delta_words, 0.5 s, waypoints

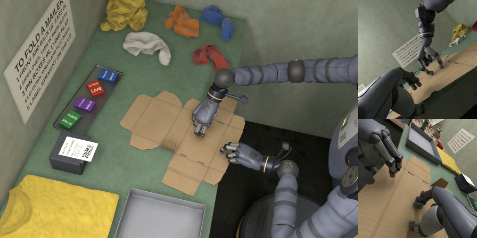R 192 1229 872, 0 100 2, -58 1 -81, 33, tips 14 23 124, 23 70 125, 6 72 125, -10 40 65, -22 39 59. L 274 1226 758, -61 74 27, 68 67 -31, 38, tips 15 -20 124, 24 -72 126, 6 -72 125, -10 -40 67, -21 -39 59. Base. Camera 1246, 6 80 60, 100 -7 0

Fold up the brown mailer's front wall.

R right 3 down 16 away 4 tipaway 1 tipright 1 open 1t500500500i500501501m500499500r500500500l500500500 L left 21 up 36 away 10 tipnear 1 tipright 2 close 9t500495499i500499500m500500500r500500500l500500500 B500500500
